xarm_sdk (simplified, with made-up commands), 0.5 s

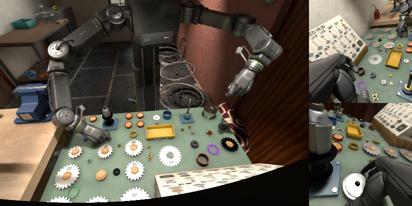R 423 -411 812, -24 24 -94, 70 71 0, 48, tips 12 -2 105, 12 81 105, 6 37 62, -8 33 55, -18 32 50. L 577 130 1041, -27 -21 -94, -62 79 1, 25, tips 13 -14 90, 13 -65 91, 5 -37 62, -9 -34 55, -18 -33 50. Base. Camera 910 -321 1404, -70 27 -66, 36 93 0
right.set_servo_cartesian([422.9, -411.3, 812.2, -179.9, -20.0, 135.4])
right.set_gripper_position(508)
right.move_thumb(12.4, -2.0, 104.7)
right.move_index(12.3, 80.6, 105.1)
right.move_middle(5.7, 36.9, 61.9)
right.move_ring(-8.0, 33.3, 55.0)
right.move_little(-17.8, 32.5, 49.7)
left.set_servo_cartesian([577.4, 130.2, 1040.6, 179.6, -20.1, -141.8])
left.set_gripper_position(261)
left.move_thumb(12.9, -13.6, 90.2)
left.move_index(13.2, -65.2, 91.4)
left.move_middle(5.1, -36.7, 62.2)
left.move_ring(-8.6, -34.3, 55.2)
left.move_little(-18.2, -33.2, 49.9)
base.move(0.0, 0.0, 0.0)

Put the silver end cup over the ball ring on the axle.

right.set_servo_cartesian([423.2, -411.3, 811.9, -179.9, -19.9, 135.4])
right.set_gripper_position(385)
right.move_thumb(12.6, 4.8, 104.7)
right.move_index(12.4, 69.2, 105.1)
right.move_middle(5.7, 36.9, 62.0)
right.move_ring(-8.1, 33.5, 54.5)
right.move_little(-17.4, 32.7, 49.2)
left.set_servo_cartesian([577.4, 130.1, 1040.5, 179.6, -20.1, -141.8])
left.move_thumb(12.9, -13.7, 90.1)
left.move_index(13.3, -64.7, 91.3)
left.move_middle(5.1, -36.8, 61.7)
left.move_ring(-8.6, -34.3, 54.9)
left.move_little(-17.6, -33.3, 49.2)
